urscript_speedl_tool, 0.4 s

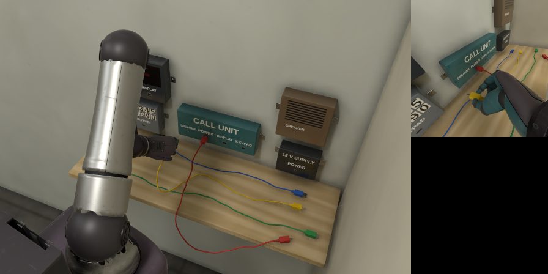R -119 883 933, 2 71 70, 100 1 -4, 4, tips 16 33 124, 16 60 125, 7 45 63, -10 43 56, -22 42 51. Base. Camera 990, 1 67 74, 100 -1 0

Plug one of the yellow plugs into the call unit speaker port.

speedl(in_tool([0.034, 0.065, 0.044, -0.41, 0.01, 0.43]), a=5)
rq_move(255)
set_thumb([0.000, -0.008, 0.004])
set_index([-0.002, 0.009, 0.004])
set_middle([0.000, 0.000, 0.000])
set_ring([0.000, 0.000, 0.000])
set_little([0.000, 0.000, 0.000])
set_base([0.000, 0.000, 0.000])
